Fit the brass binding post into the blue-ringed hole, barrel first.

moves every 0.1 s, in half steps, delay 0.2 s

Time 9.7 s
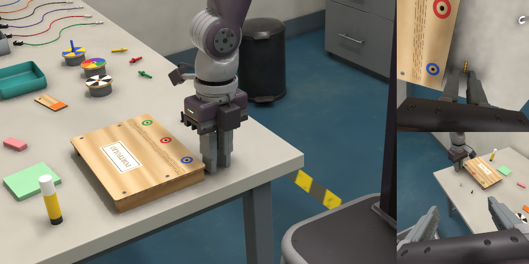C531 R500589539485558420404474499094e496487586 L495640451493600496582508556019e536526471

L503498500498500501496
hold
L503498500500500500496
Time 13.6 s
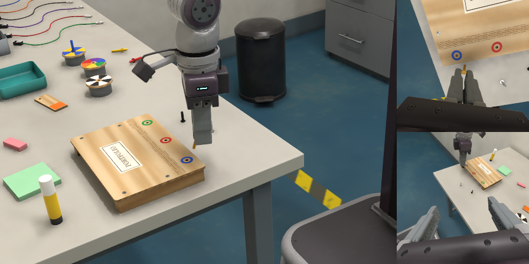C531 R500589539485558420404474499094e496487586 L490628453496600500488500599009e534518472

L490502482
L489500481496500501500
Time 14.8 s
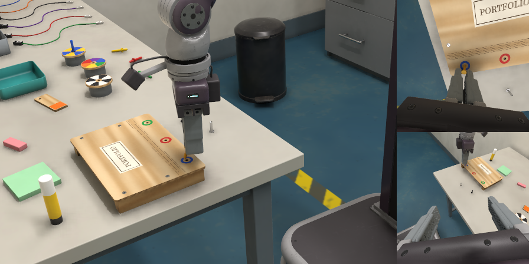C531 R500589539485558420404474499094e496487586 L486629447496600497488503599009e534523470

L503502500
hold
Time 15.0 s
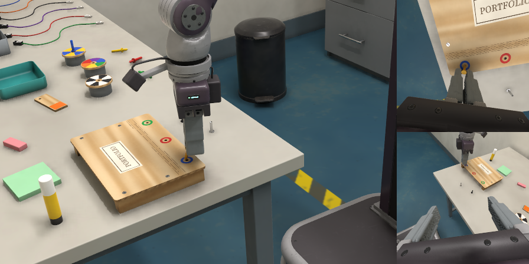C531 R500589539485558420404474499094e496487586 L487630448496600497488503599009e534523470

L503500500
hold
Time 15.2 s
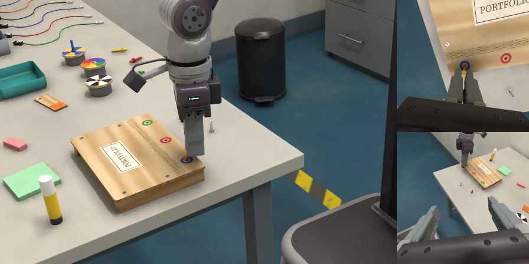C531 R500589539485558420404474499094e496487586 L487630448496600497488503599009e534523470

L503500500
L503500500
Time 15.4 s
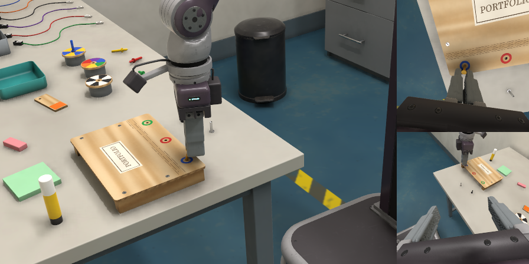C531 R500589539485558420404474499094e496487586 L487630448496600497488503599009e534523470

L506500500
hold
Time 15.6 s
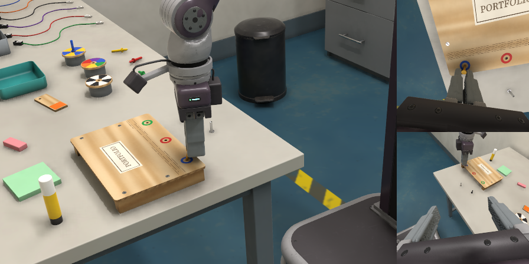C531 R500589539485558420404474499094e496487586 L487630448496600497488503599009e534523470

L503500500
hold
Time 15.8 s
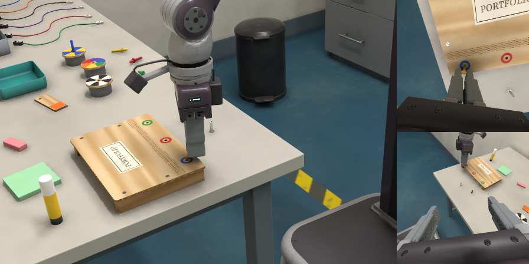C531 R500589539485558420404474499094e496487586 L487630448496600497488503599009e534523470

hold
L500500500500500500508
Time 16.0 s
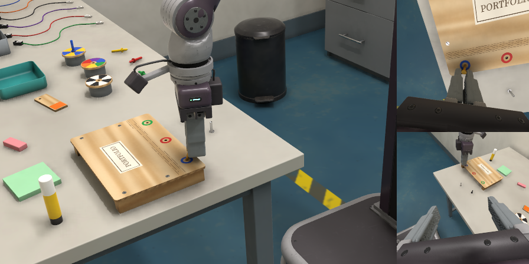C531 R500589539485558420404474499094e496487586 L487630448496600497488503599009e534523470

hold
L497502500
L493502501
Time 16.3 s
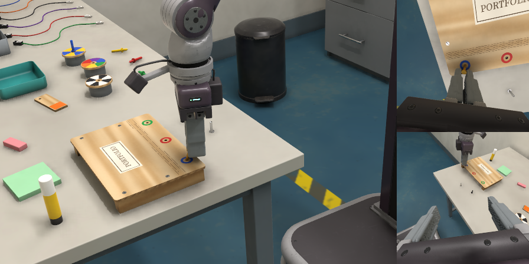C531 R500589539485558420404474499094e496487586 L487630448496600497487503599009e534524470

L493502501
L494502500
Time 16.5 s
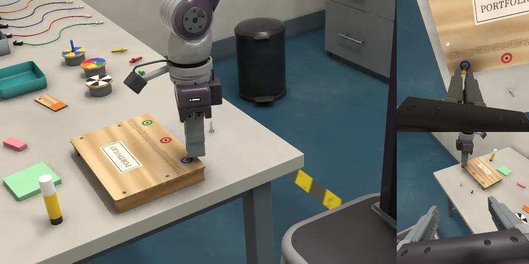C531 R500588539485558420404474499094e496487586 L487630448496600497487503599009e534524470

hold
L500500500
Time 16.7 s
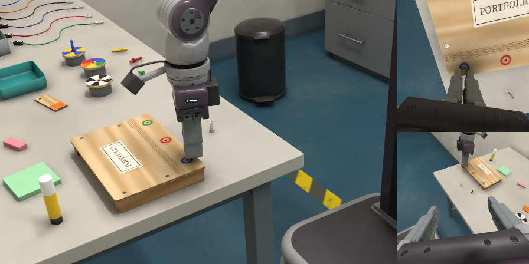C531 R500589539485558420404474499094e496487586 L486631448497600497488503599009e533526471

L503504500
L503506500
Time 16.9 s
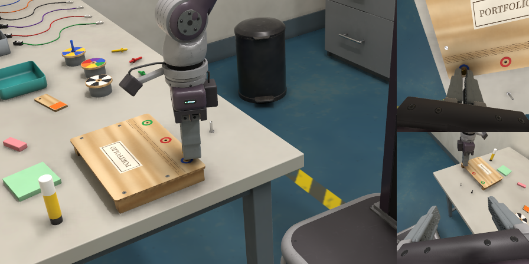C531 R500589539485558420404474499094e496487586 L485631448496600497488503599009e533526471

L503506500
L502506499
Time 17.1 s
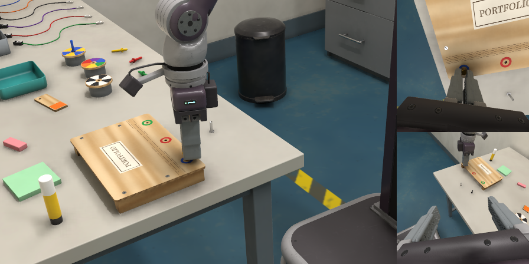C531 R500589539485558420404474499094e496487586 L485632448496600497488503599009e533526471

L500504500
L501504502
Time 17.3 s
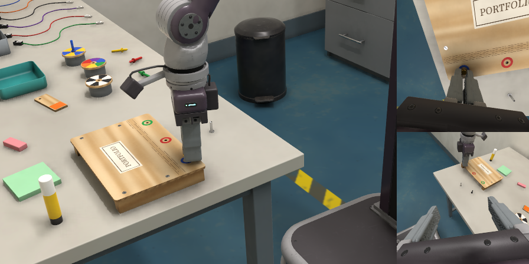C531 R500589539485558420404474499094e496487586 L485633448496600497488503599009e533528471

hold
L503504500
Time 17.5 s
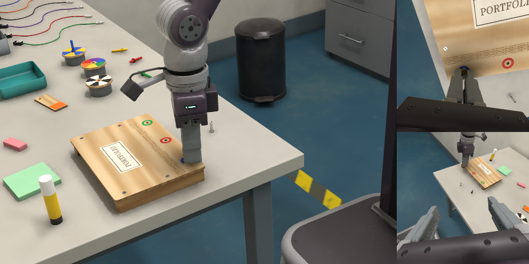C531 R500588539485558420404474499094e496487586 L485633448496600497487503599009e533528471

hold
hold
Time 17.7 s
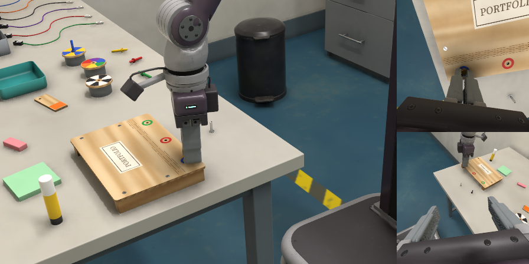C531 R500589539485558420404474499094e496487586 L485633448496600497487503599009e533528471

L500498500
hold
hold
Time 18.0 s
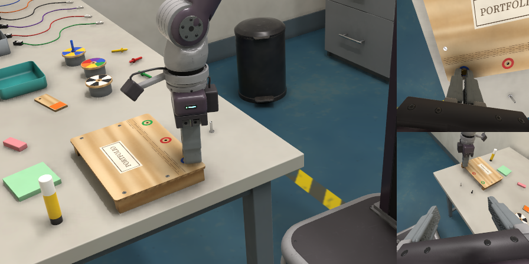C531 R500589539485558420404474499094e496487586 L485633448496600497487503599009e533528471

hold
L503498500
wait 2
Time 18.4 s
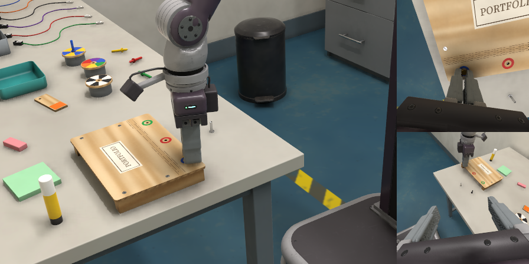C531 R500589539485558420404474499094e496487586 L485633448496600497488503599009e533528471

hold
L501498502500500500517
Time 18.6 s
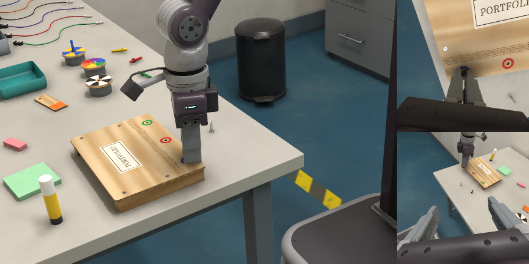C531 R500589539485558420404474499094e496487586 L485633448496600497487503599009e533528471

hold
hold
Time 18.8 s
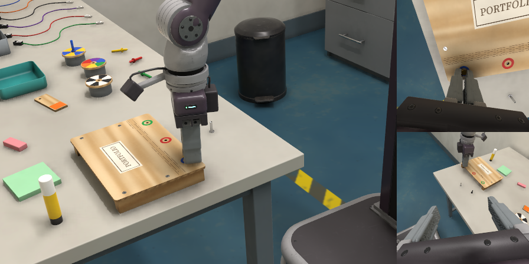C531 R500589539485558420404474499094e496487586 L485633448496600497487503599009e533528471

L503498500
L503496500
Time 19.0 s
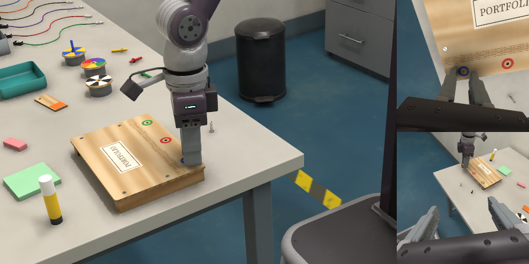C531 R500589539485558420404474499094e496487586 L485633448496600497487503599026e533528471

L503490500
L506482500498500501500
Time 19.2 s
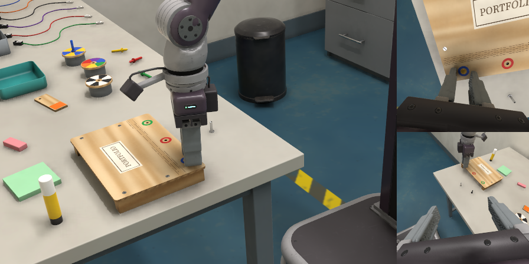C531 R500589539485558420404474499094e496487586 L485633448496600497488503599026e533528471

L519466507497500505500
L537454516497500508500
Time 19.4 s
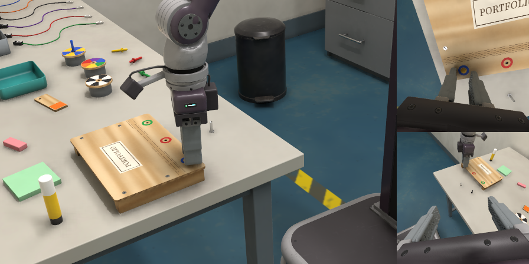C531 R500589539485558420404474499094e496487586 L485632448496600496488503599026e533525471

L555448524495500515500
L567450529494500518500
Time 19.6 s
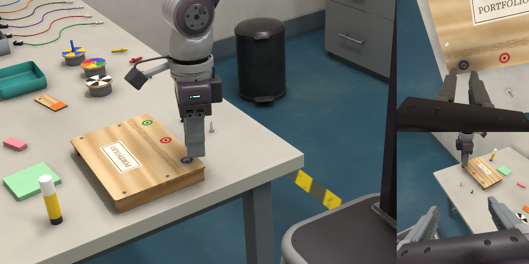C531 R500589539485558420404474499094e496487586 L489627449492600495488504599026e535516471

L559460526495500515500
L541474517496500511500
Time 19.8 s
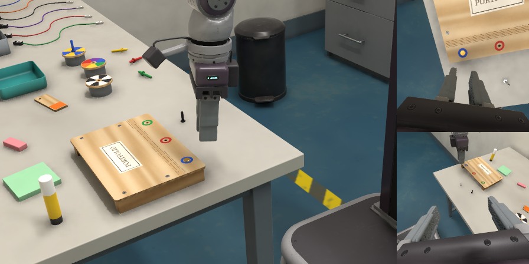C531 R500589539485558420404474499094e496487586 L496621453485599492487506599026e538506473

L521488509
hold
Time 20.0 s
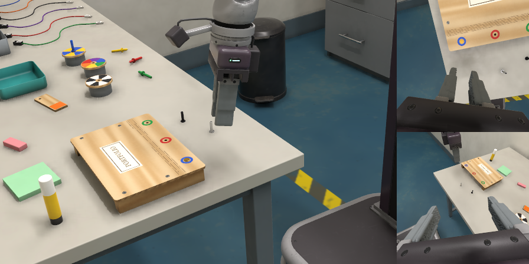C531 R501588539485558420404474499094e496487586 L500618455480598490487507599026e541501474

hold
hold
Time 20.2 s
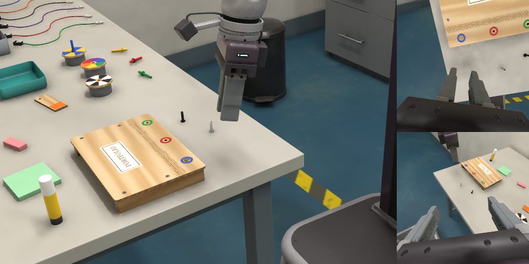C531 R500589539485558420404474499094e496487586 L501618455480597490487507599026e541500474

hold
hold
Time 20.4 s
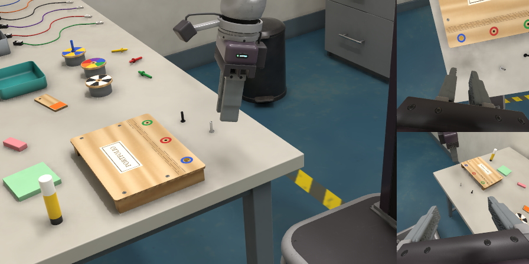C531 R500589539485558420404474499094e496487585 L501618455480598491487507599026e541500474

L503498500
hold
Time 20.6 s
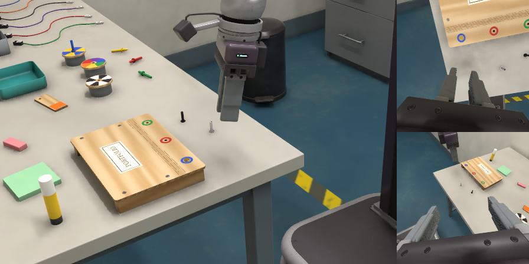C531 R500589539485558420404474499094e496487586 L501618455480598491487507599026e541500474

hold
hold
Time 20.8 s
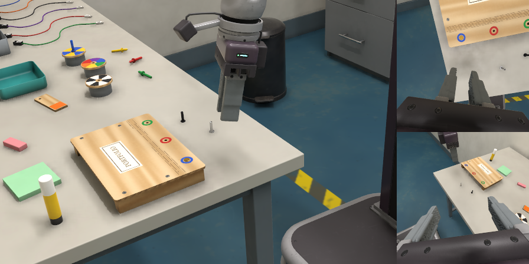C531 R500589539485558420404474499094e496487586 L501618455480598491487507599026e541500474

hold
hold
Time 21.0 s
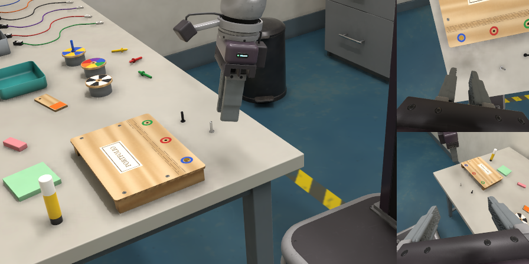C531 R500589539485558420404474499094e496487586 L501618455480598491487507599026e541500474

hold
hold
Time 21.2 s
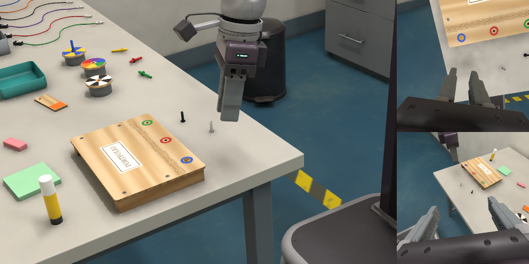C531 R500589539485558420404474499094e496487586 L501618455480598491487507599026e541500474

hold
hold
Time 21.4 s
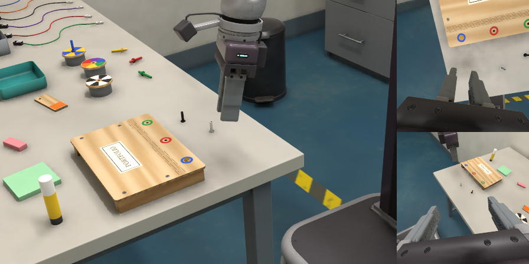C531 R500589539485558420404474499094e496487586 L501618455480598491487507599026e541500474

done
